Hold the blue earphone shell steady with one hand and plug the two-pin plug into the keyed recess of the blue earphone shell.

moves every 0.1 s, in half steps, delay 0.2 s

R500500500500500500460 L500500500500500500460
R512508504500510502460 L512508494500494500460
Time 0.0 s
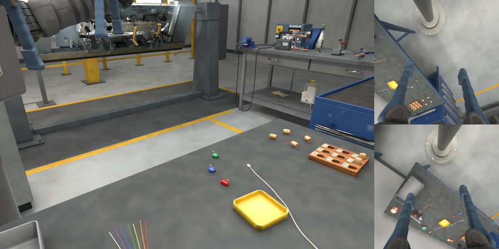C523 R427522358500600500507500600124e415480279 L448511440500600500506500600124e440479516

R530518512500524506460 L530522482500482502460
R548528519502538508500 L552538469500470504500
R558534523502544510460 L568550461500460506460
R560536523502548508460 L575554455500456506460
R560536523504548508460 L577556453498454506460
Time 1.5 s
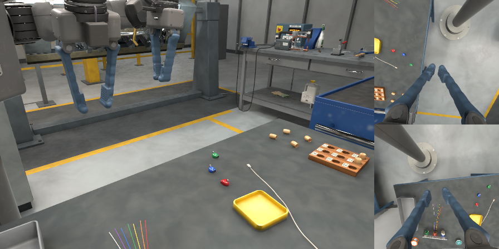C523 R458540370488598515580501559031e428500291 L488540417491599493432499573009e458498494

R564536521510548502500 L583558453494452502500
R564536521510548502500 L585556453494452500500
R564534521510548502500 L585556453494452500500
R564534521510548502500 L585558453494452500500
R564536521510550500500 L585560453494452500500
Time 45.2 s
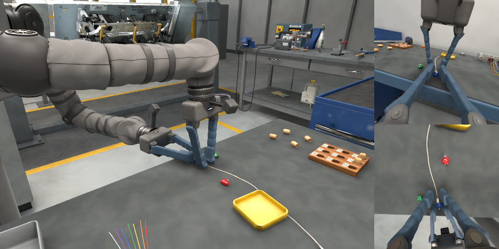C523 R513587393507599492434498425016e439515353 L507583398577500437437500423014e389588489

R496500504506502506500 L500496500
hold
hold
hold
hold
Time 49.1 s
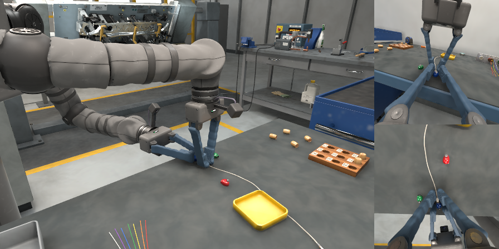C523 R513587394504600496437499422004e439515353 L507583398577500437437500423014e389588489

hold
R500500500
hold
hold
hold
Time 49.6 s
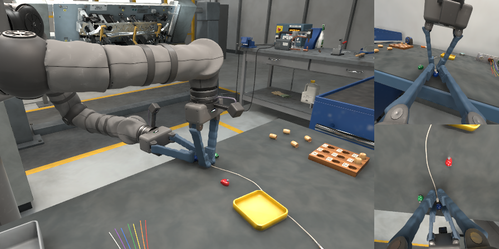C523 R514587393506600498439502421004e439516350 L507583398577500437437500423014e389588489

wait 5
R500500500496500496500
R498500502494500492500
R496500504494500492500
hold
R496500504
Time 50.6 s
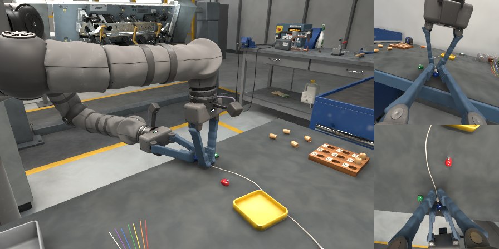C523 R514587393508600496439502421004e439516349 L507583398577500437437500423014e389588489

R496500502
hold
R498500502
R498500502
hold
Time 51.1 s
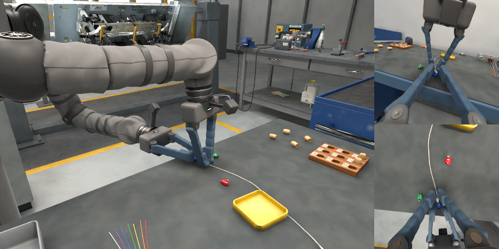C523 R513587394510599494439502421004e439516348 L507583398577500437437500423014e389588489

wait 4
R498500502
hold
R496500502
R496500504
R494500504
hold
R494500506
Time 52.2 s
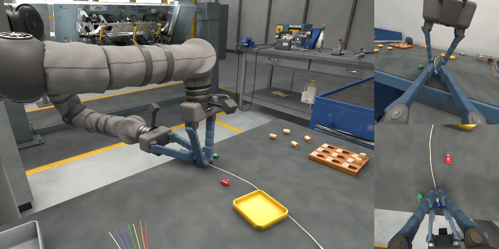C523 R512587394510599494439502421004e439516347 L507583398577500437437500423014e389588489

R492500506
R492500508
hold
hold
hold
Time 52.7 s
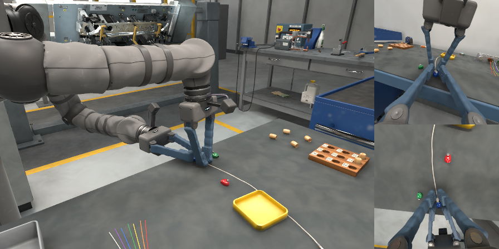C523 R512587394511599494439502421004e439516347 L507583399577500437437500423014e389588489

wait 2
R494500506
R492500508
hold
R490500510
R490500510
R488500510
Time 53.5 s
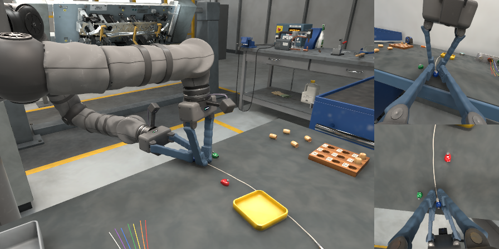C523 R512587395511599494439502421004e440516347 L506583399577500437437500423014e389588489

R490500510
hold
hold
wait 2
R492500508
hold
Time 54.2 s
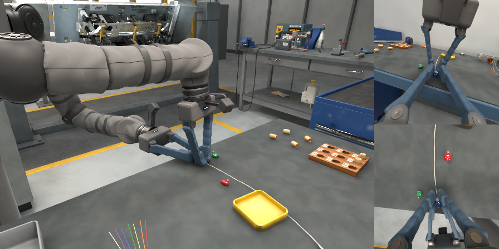C523 R511587395511599494439502421004e440516346 L506583399577500437437500423014e389588489

R490500510
hold
hold
R490500510
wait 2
R494500506
R498500504
R502500500
R504500498
